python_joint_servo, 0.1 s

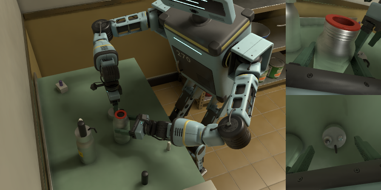R joints 103 35 -91 102 80 -85 -90, 484 -145 83, 1 0 -100, -37 -93 0, 92. L joints 101 34 -115 103 119 22 139, 536 -9 106, 50 -84 -21, -86 -51 0, 75. Torso joints 438. Base. Camera 988 685 1096, -46 -55 -70, -77 64 0
right.servo_j([1.801, 0.604, -1.591, 1.782, 1.399, -1.487, -1.577])
right.gripper.move(0.092)
left.servo_j([1.770, 0.597, -2.007, 1.792, 2.074, 0.381, 2.421])
left.gripper.move(0.075)
torso.move(0.438)
base.move(0.000, 0.000, 0.000)

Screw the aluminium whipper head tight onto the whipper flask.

right.servo_j([1.795, 0.611, -1.594, 1.785, 1.391, -1.478, -1.605])
left.servo_j([1.768, 0.594, -2.012, 1.788, 2.079, 0.377, 2.421])
left.gripper.move(0.063)
